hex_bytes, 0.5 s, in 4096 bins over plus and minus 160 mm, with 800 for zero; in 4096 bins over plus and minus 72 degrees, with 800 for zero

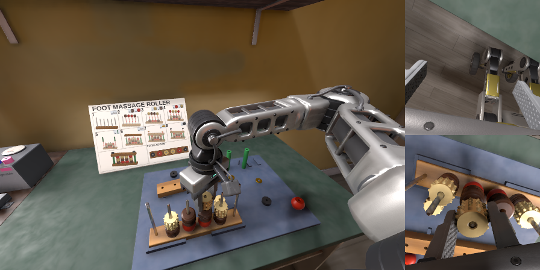R 8 340 243, 0 100 0, -72 0 -69, 38. L -366 199 -6, 0 100 0, 88 0 48, 110. Base. Camera 1215, 0 51 86, 100 0 0

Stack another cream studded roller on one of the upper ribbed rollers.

7FE7FE8E8800800800BA5800800800800800800000800800800
